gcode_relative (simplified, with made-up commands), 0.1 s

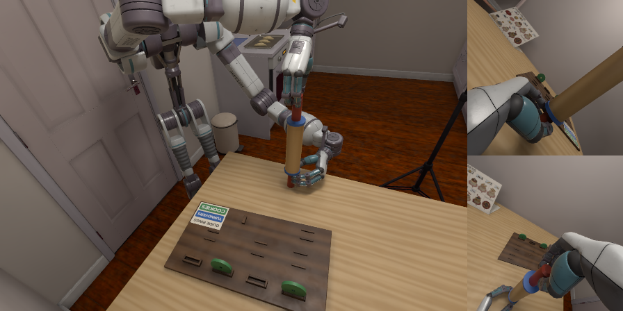R 701 130 401, 0 2 -100, 41 -91 -2, 20, tips 21 38 153, 34 80 155, 9 76 153. L 701 138 69, -37 -92 -11, -93 37 1, 23, tips 21 -36 153, 30 -80 155, 6 -80 155. Base. Camera 1195 -381 773, -68 36 -64, 55 83 -11

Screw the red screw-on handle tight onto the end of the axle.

T1 G91 G1 X0.0 Y0.0 Z0.0 A-0.1 B0.0 C-5.9 S5.2
T1 M100 (thumb) 0.3 -2.5 1.2
T1 M100 (index) 0.2 1.8 0.7
T2 G91 G1 X0.0 Y0.0 Z0.0 A0.0 B0.0 C0.0 S8.3
